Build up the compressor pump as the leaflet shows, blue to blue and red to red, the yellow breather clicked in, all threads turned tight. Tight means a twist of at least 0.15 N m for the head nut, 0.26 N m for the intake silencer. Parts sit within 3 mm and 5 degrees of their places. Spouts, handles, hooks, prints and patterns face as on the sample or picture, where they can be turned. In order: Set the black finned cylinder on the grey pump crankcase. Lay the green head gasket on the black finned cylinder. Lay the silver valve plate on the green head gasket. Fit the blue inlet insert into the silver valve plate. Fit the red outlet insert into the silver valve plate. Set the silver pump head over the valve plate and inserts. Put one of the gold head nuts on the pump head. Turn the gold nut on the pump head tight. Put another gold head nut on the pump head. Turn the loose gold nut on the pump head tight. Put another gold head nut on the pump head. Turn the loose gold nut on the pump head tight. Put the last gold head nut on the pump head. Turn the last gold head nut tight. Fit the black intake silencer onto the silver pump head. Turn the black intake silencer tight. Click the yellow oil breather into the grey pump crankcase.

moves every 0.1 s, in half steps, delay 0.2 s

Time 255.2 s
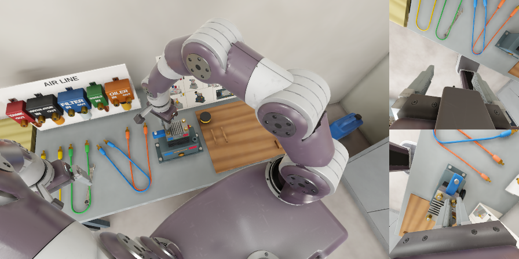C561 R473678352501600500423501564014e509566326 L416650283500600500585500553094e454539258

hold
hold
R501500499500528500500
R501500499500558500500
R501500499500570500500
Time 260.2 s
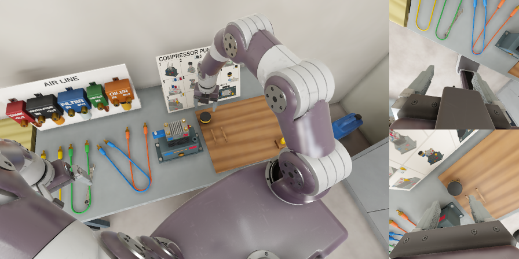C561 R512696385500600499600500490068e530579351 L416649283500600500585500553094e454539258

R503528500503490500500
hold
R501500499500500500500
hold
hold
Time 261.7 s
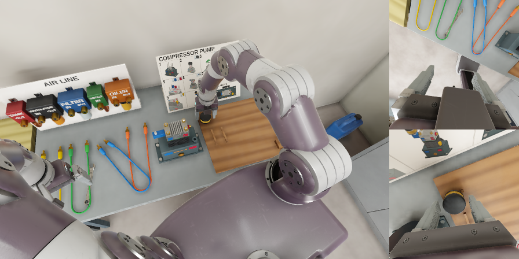C561 R513717386500600500599500512068e529598355 L416649283499600500585500553094e454539258

hold
R501498499500500500493
hold
R501498499500500500493
hold
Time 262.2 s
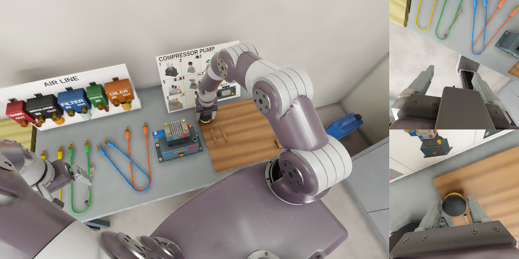C561 R513718386500600500599500512061e529600356 L416650283500600500585500553094e454539258

R501498499500500500493
hold
R501498499500500500493
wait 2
R501478499
R501456499
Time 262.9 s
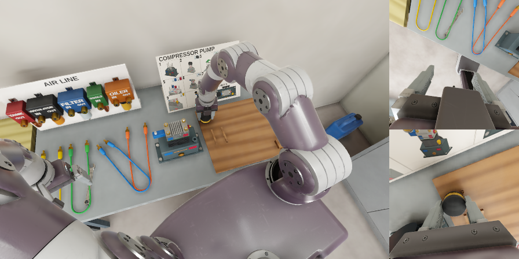C561 R513718386500600500599500512051e529600356 L416650283500600500585500553094e454539258

R501436499
R500426497
R496418493500498500500
R487416487500496500500
R473414476499492499500
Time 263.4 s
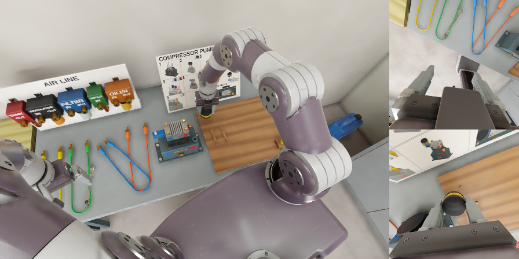C561 R513704386500600501599500512051e530589354 L416650283500600500585500553094e454539258

R460414463497488500500
R453416456499486501500
R449418455500486500500
R449416455499486499500
R447416454497486500500
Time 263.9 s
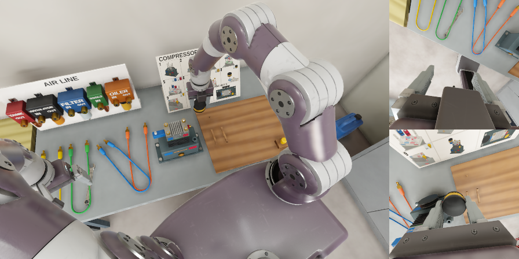C561 R503682378500600501598500522051e527569345 L416650283500600500585500553094e454539258

R443424449497486500500
R439436445499484501500
R432458438499484501500
R423478433500484500500
R419492431500486500500
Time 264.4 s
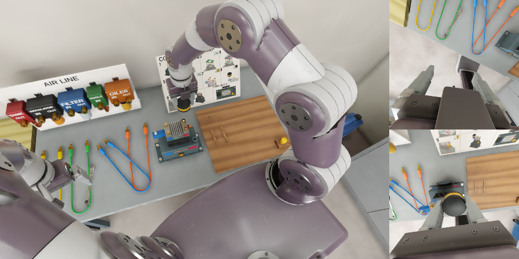C561 R487662365500600501594500535051e523556331 L416650283500600500585500553094e454539258

R420498433499486501500
R432500441499488501500
R445500451499490501500
R463510466499492501500
R481518482
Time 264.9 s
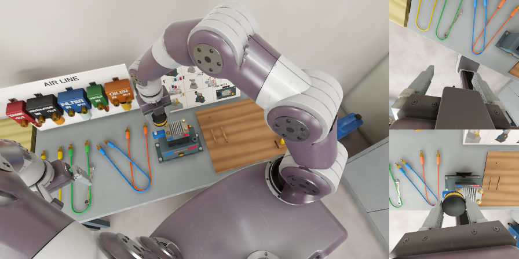C561 R467661347501600501588499547051e513557321 L415650283500600500585500553094e454539258

R493514493
R500504497
hold
hold
hold
hold
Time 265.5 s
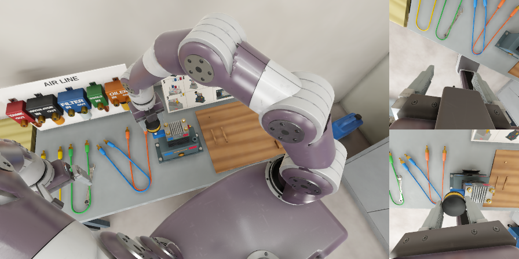C561 R463664344500600500587500549051e509559319 L416650283500600500585500553094e454539258

hold
R506498500
hold
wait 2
R501510499
R500522497
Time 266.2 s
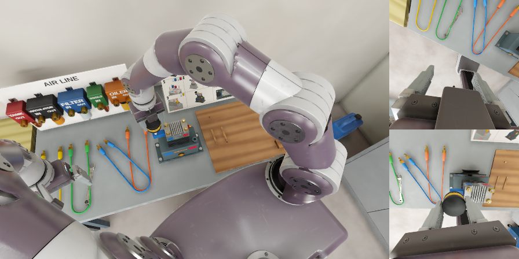C561 R464664344500600500587500549051e509559319 L416650283500600500585500553094e454539258

R501528499
R501526499
R501520499
R503512500
R503508500
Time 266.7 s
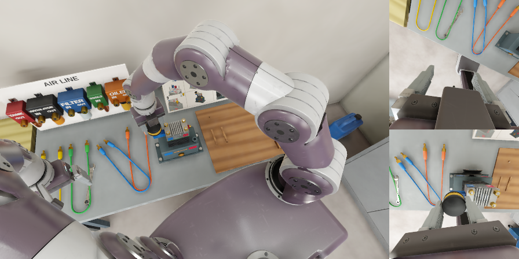C561 R463670344500600500587500549051e507563320 L415650283500600500585500553094e454539258

R503508500500506500500
R503504500500540500500
R503504500501576501500
R503504500501598501500
R501504499501608501500
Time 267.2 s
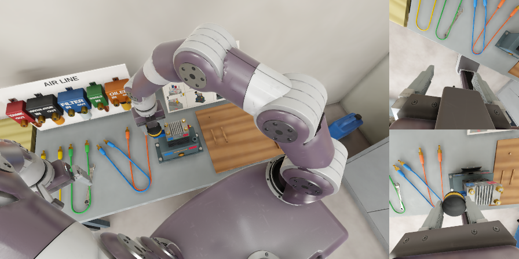C561 R463672344500600500595500530051e506565321 L416649283500600500585500553094e454539258

R501504499501612501500
R501504499501612501500
R501504499501612501500
R501504499503612500500
R501504499503612500500
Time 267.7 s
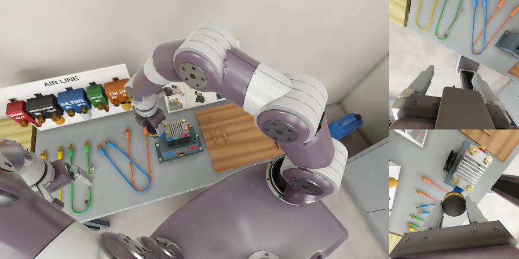C561 R464672344500600499577500436051e506565321 L416650283500600500585500553094e454539258

R501504499503612500500
R500504500503612500500
R500504500503612500500
R500504500503612500500
R500504500503612500500
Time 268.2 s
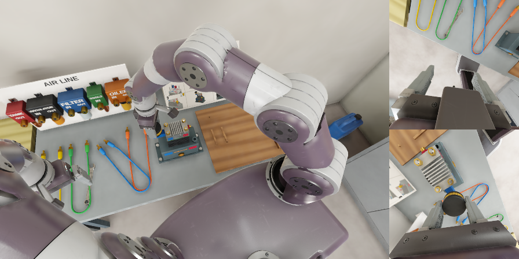C561 R464672343500600499483499401051e506565321 L416649283499600500585500553094e454539258

R500504500504612499500
R501504501504612499500
R501504501504614499500
R501504501503612497500
R501504501503612497500
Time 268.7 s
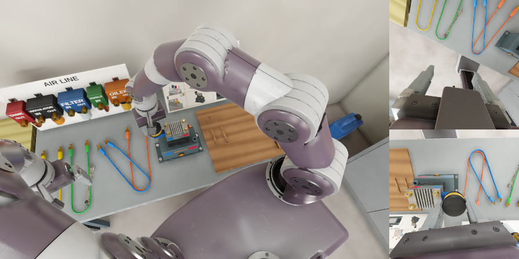C561 R463672343499600499406499466051e506565321 L416649283499600500585500553094e454539258

R501504501503612497500
R501504501501612496500
R501504501500610497500
R503504500500612497500
R503504500500612497500
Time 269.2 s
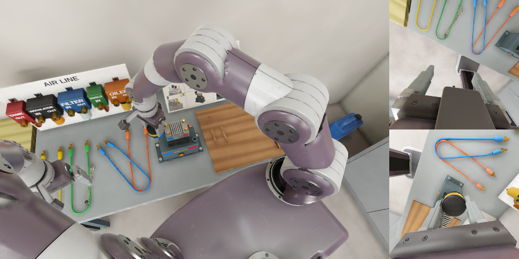C561 R463672343499600500423499564051e506565321 L416649283499600500585500553094e454539258

R503504500499606499500
R503504500500592500500
R503504500500556500500
hold
R503502500500504500500
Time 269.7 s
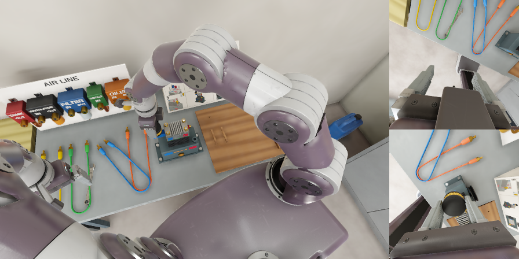C561 R463673344500600500505500600051e506565320 L416650283500600500585500553094e454539258

hold
R503504500500500500510
hold
hold
hold
R504496499500496500500
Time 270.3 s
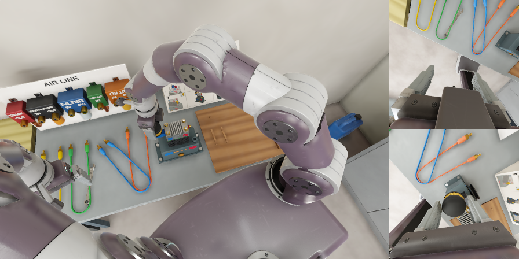C561 R463673344500600500508500600061e506565321 L416650283500600500585500553094e454539258

R503496497500466500500
R503498497500430500500
R503498500499406499500
R503498500499396499500
R503498500499390501500
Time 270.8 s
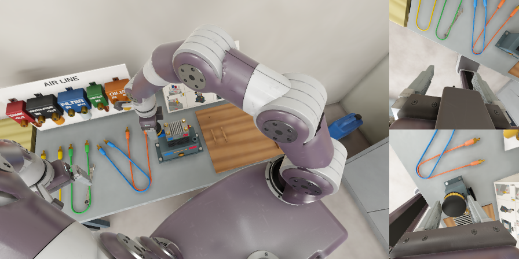C561 R463673343500600500482500598061e506565320 L416649283500600500585500553094e454539258

R504498499499390501500
R504498499500390500500
R504498499500390500500
R503498500499390499500
R503498500499388499500
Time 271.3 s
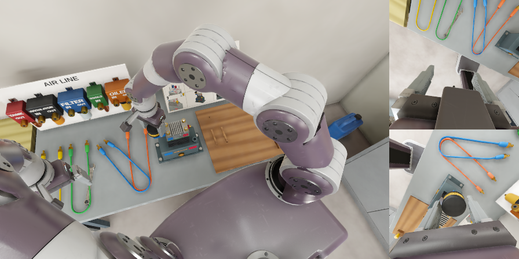C561 R463673344500600500407500537061e506565320 L416650283500600500585500553094e454539258

R503498500500388500500
R503498500500390500500
R504498499499390499500
R504498499499390499500
R503498500500390500500
